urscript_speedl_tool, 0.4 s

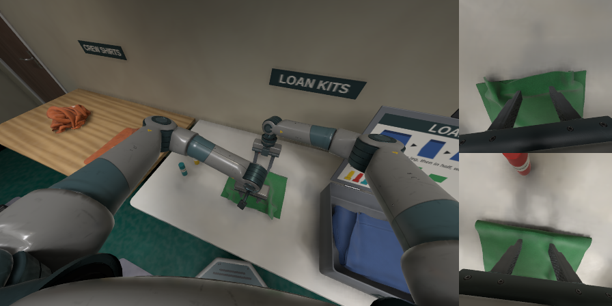R 167 672 471, -7 98 -19, 93 0 -36, 63. L 93 672 311, 6 98 18, -93 -1 36, 66. Base. Head 7 49. Camera 720, 0 76 66, 100 0 0

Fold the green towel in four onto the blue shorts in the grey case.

speedl(in_tool([0.011, -0.001, 0.047, 0.00, 0.00, 0.00]), a=5) # right
rq_move(129) # right
speedl(in_tool([0.010, 0.001, 0.051, 0.00, 0.00, 0.00]), a=5) # left
rq_move(124) # left
set_base([0.000, 0.000, 0.000])
set_head([0.00, 0.00])
